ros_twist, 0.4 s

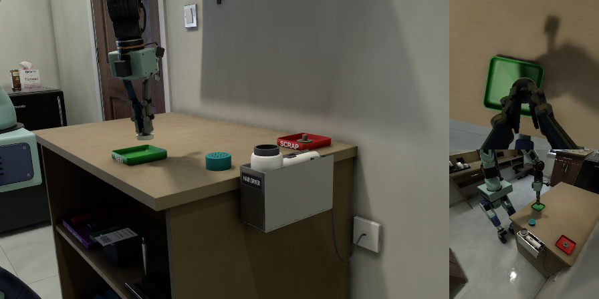R 420 195 92, 11 4 -99, 45 -89 1, 12. Base. Camera -54 -779 271, 58 78 -23, 80 -60 -4

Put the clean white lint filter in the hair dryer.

twist: {linear: {x: 0.091, y: -0.233, z: 0.052}, angular: {x: 0.00, y: 0.01, z: -0.53}}
gripper: {position: 0.000}
cmd_vel: {linear: {x: 0.000, y: 0.000}, angular: {z: 0.000}}
